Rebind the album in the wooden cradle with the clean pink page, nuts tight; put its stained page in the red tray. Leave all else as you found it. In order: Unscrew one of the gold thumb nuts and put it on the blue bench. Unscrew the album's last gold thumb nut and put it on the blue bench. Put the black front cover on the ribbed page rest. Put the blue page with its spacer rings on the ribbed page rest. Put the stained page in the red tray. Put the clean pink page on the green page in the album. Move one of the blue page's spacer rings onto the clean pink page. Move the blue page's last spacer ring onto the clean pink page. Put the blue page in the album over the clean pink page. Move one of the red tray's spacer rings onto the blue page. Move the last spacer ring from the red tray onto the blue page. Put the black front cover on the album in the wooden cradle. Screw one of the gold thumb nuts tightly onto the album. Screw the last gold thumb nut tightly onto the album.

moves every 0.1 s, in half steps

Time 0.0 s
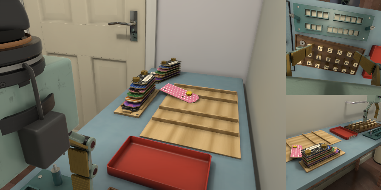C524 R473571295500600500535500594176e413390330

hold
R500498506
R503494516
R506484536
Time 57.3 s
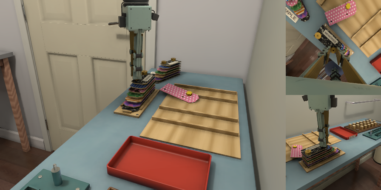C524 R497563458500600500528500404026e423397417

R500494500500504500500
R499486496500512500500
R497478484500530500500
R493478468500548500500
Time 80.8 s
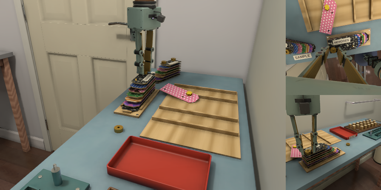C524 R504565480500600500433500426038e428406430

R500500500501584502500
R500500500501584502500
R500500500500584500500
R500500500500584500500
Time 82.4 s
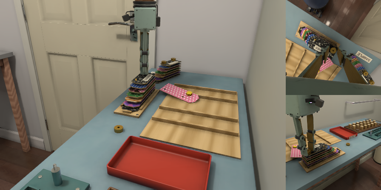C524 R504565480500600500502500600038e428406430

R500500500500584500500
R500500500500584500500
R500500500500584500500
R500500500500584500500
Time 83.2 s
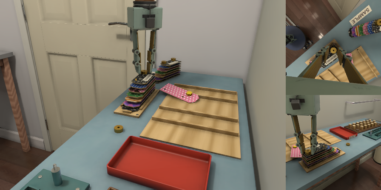C524 R504565480500600500595500533038e428406430

R500500500500584500500
R500500500500584500500
R500500500500584500500
R500500500500584500500
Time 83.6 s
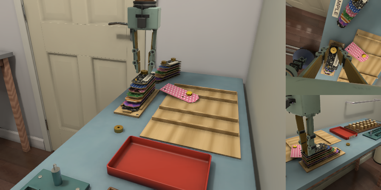C524 R504565480500600500596500473038e428406430

R500500500500584500500
R500500500500582500500
R500500500500558500500
hold
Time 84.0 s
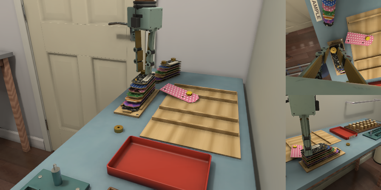C524 R504565480500600500572500431038e428406430

hold
R500500500500498500479
hold
R500500500500500500500
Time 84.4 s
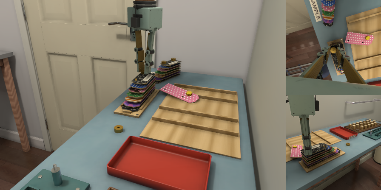C524 R504565480500600500573500431027e428406430

hold
hold
hold
R500500500500498500500
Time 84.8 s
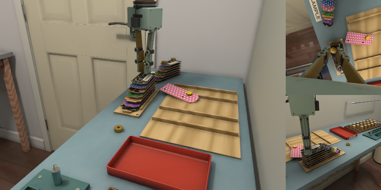C524 R504565480500600500573500431026e428406429

R500500500500472500500
R500500500500440500500
R500500500500420500500
R500500500500416500500
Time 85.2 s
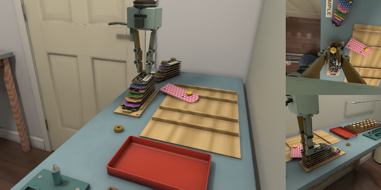C524 R504565480500600500595500468026e428406430

R500500500500416500500
R500500500500416500500
R500500500500416500500
R500500500500416500500
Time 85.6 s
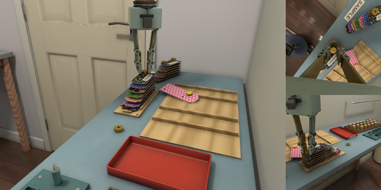C524 R504565480500600500596500527026e428406430

R500500500500416500500
R500500500500416500500
R500500500500416500500
R500500500500416500500
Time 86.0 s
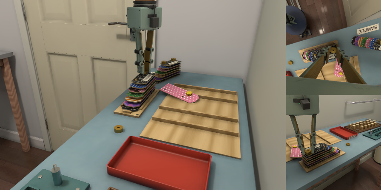C524 R505565480500600500564500577026e428406430

R500500500500416500500
R500500500500416500500
R500500500500416500500
R498500501500416500500
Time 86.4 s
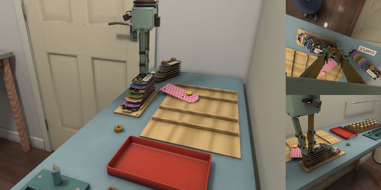C524 R505565480500600500516500599026e428406430

R498500501500416500500
R500500500502416499500
R500500500501416502500
R500500500501416502500
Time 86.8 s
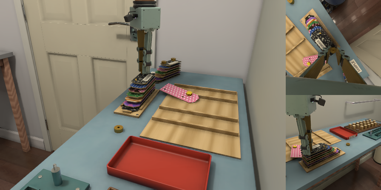C524 R505565480500600500450500587026e428406430

R498500501501414502500
R498500501500414500500
R498500501500416500500
R500500500501416502500
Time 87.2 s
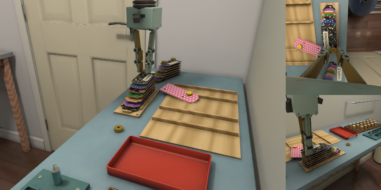C524 R504565480501600500409501542026e428406430

R500500500501416502500
R500500500501416502500
R498500501500416500500
R498500501500416500500
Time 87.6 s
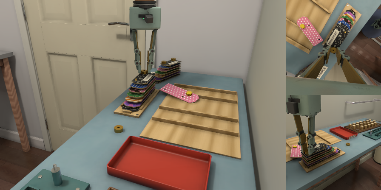C524 R505565480501600500401501483026e428406430

R498500501501416502500
R500500500501416502500
R500500500501416502500
R500500500500416500500
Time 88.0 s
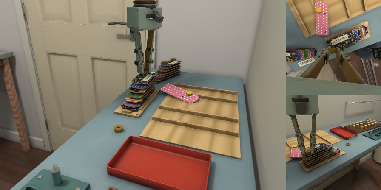C524 R505565480500600500423500436026e428406429

R500500500500416500500
R500500500500416500500
R500500500500416500500
R500500500500414500500
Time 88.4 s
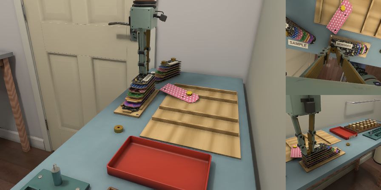C524 R504565480500600500481500402026e428406429

R500500500500414500500
R500500500500416500500
R500500500500432500500
R500500500500464500500
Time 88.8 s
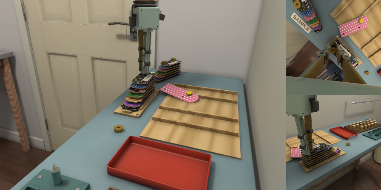C524 R505565480500600500534500406026e428406430

hold
hold
R500500500500500500511
hold
hold
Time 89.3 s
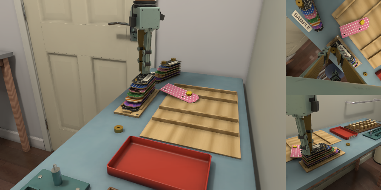C524 R505565480500600500535500406030e428406430

hold
hold
hold
R500500500500504500500
R500500500500530500500
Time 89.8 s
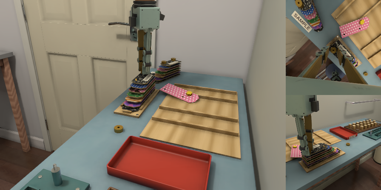C524 R505565480500600500532500405037e428406430

R500500500500562500500
R500500500500580500500
R500500500500584500500
R500500500500584500500
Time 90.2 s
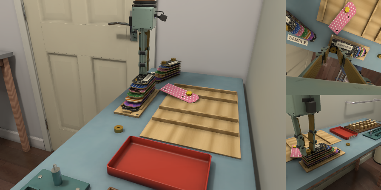C524 R505565480500600500477500403037e428406429

R500500500500584500500
R500500500500584500500
R498500501500586500500
R498500501500584500500
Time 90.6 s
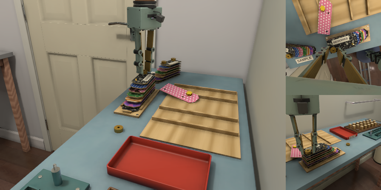C524 R504565480500600500425500434037e428406429

R500500500500584500500
R500500500500584500500
R500500500500584500500
R500500500500584500500
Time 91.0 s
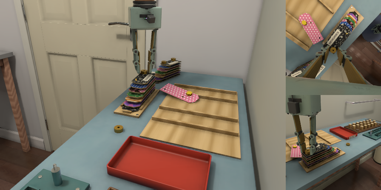C524 R504565480500600500401500488037e428406429

R500500500500584500500
R500500500500584500500
R500500500500584500500
R500500500500584500500
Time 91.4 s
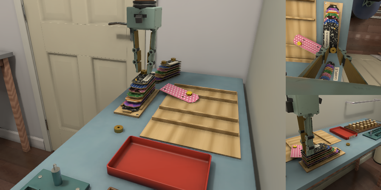C524 R504565480500600500412500547037e428406429

R500500500500584500500
R500500500500584500500
R500500500500584500500
R500500500501584502500
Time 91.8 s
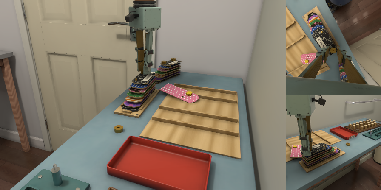C524 R504565480500600500454500589037e428406430

R500500500501584502500
R500500500500584500500
R500500500500584500500
R500500500500584500500
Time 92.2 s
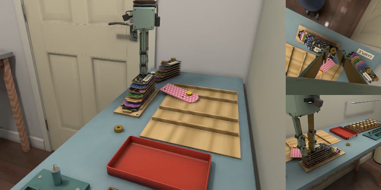C524 R504565480500600500505500600037e428406429

R500500500500584500500
R500500500500584500500
R500500500500584500500
R500500500500584500500
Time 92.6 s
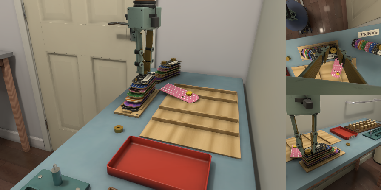C524 R504565480500600500561500579037e428406429

R500500500500584500500
R500500500500584500500
R500500500500586500500
R500500500500584500500
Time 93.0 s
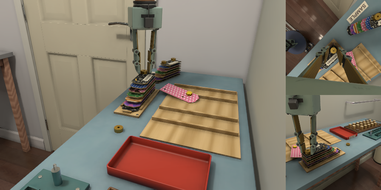C524 R504565480500600500598500522037e428406429

R500500500500584500500
R500500500500584500500
R500500500500584500500
R500500500500584500500
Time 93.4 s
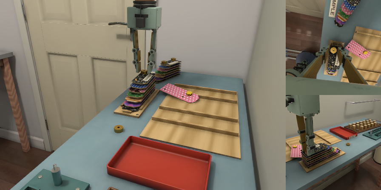C524 R504565480500600500593500463037e428406429

R500500500500584500500
R500500500500566500500
R500500500500534500500
hold
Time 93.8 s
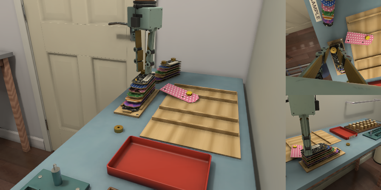C524 R504565480500600500572500431037e428406429

hold
R500500500500498500480
hold
hold
hold
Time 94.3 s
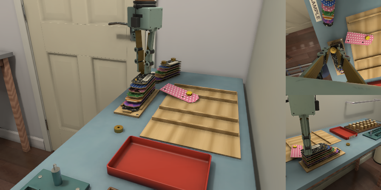C524 R504565480500600500573500431028e428406429

hold
hold
R500500500500482500500
R500500500500450500500
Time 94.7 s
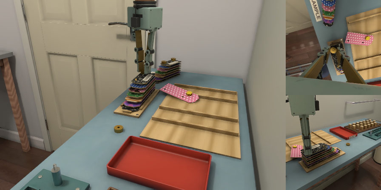C524 R504565480500600500576500434027e428406429

R500500500500426500500
R500500500500416500500
R500500500500416500500
R500500500500416500500
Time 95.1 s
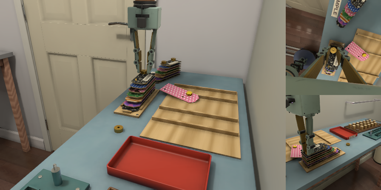C524 R504565480500600500599500485027e428406430

R500500500500416500500
R500500500500416500500
R500500500502416499500
R498500501502416499500
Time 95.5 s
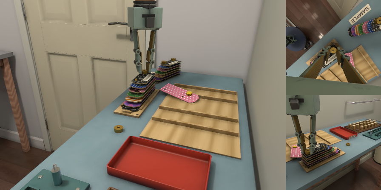C524 R505565480500600500590500544027e428406430

R500500500500416500500
R500500500500416500500
R500500500500416500500
R500500500500416500500
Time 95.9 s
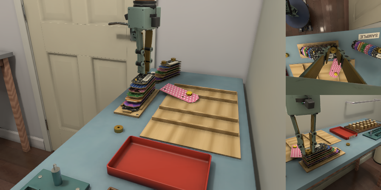C524 R504565480500600500549500587027e428406430

R501500502500416500500
R500500500500416500500
R500500500502414499500
R500500500502416499500
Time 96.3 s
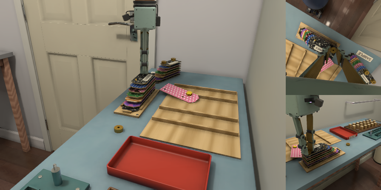C524 R504565480500600499490501599027e428406430

R500500500503416501500
R500500500503416501500
R498500501502416499500
R498500501502416499500
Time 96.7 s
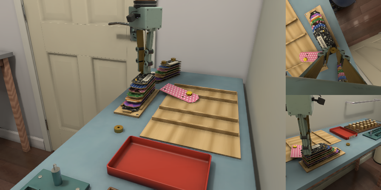C524 R505565480500600500435500576027e428406430

R498500501500416500500
R500500500501416502500
R500500500501416502500
R500500500501416502500
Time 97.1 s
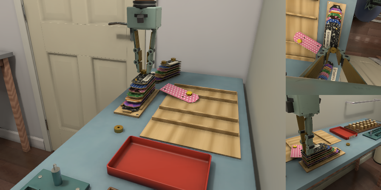C524 R505565480500600500403500526027e428406430

R498500501501414502500
R498498501500414500500
R498498501501416502500
R500500500501416502500
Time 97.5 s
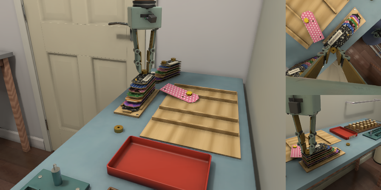C524 R504565480501600500406501465027e428405430

R500500500501416502500
R498500501500416500500
R498500501500416500500
R500498500498416501500
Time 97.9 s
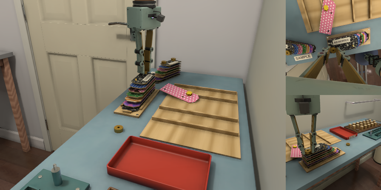C524 R504565480501600500436501423027e428405429

R500500500499416503500
R500500500501416502500
R500500500501416502500
R500500500500416500500
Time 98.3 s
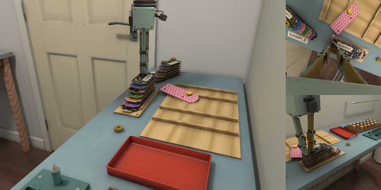C524 R505565480500600500499500400027e428406429

R500500500500424500500
R500500500500452500500
hold
hold
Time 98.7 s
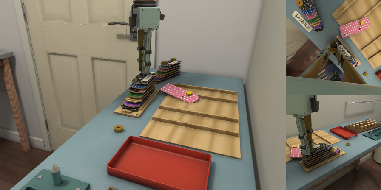C524 R505565480500600500535500406027e428406429

R498500501500500500510
hold
hold
R500500500
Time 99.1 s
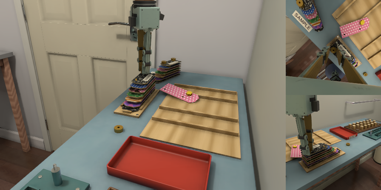C524 R504565480500600500535500406038e428405429

hold
R500500500500522500500
R500500500500554500500
R500498500500576500500
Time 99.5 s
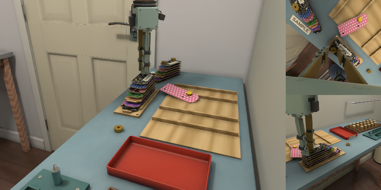C524 R504565480500600500519500402038e428405429

R500500500500584500500
R500500500500586500500
R500500500500584500500
R500500500500584500500
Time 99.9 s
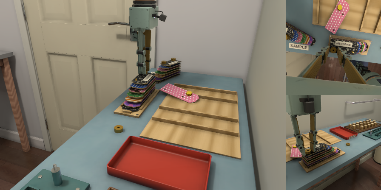C524 R504565480500600500466500406038e428405429

R500500500500584500500
R500500500500584500500
R500500500500584500500
R500500500500584500500
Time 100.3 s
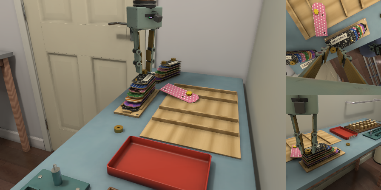C524 R504565480500600500415500448038e428405429

R500500500500584500500
R500500500501584502500
R500500500501584502500
R500500500500584500500
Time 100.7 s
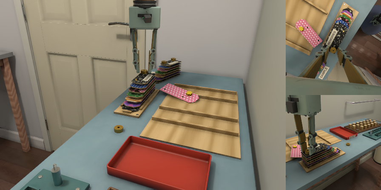C524 R504565480500600500400500506038e428406429

R500500500500584500500
R500500500500584500500
R502500499500584500500
R500500500500584500500
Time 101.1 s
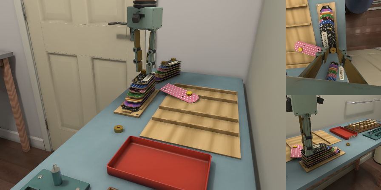C524 R504565480500600500421500562038e428406429

R500500500500584500500
R500500500500584500500
R500500500500584500500
R498500501500584500500
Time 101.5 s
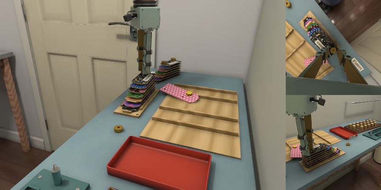C524 R505565480500600500464500593038e428405429

R500500500500584500500
R500500500500584500500
R500500500500584500500
R500500500500584500500
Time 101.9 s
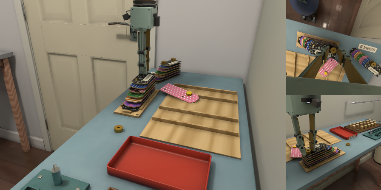C524 R504565480500600500531500595038e428405429

R500500500500584500500
R500500500500584500500
R501500502500584500500
R500500500500584500500
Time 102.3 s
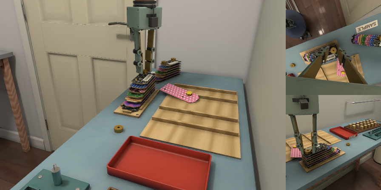C524 R504565480500600500579500561038e428406430

R500500500500584500500
R500500500500584500500
R500500500500584500500
R500500500500584500500
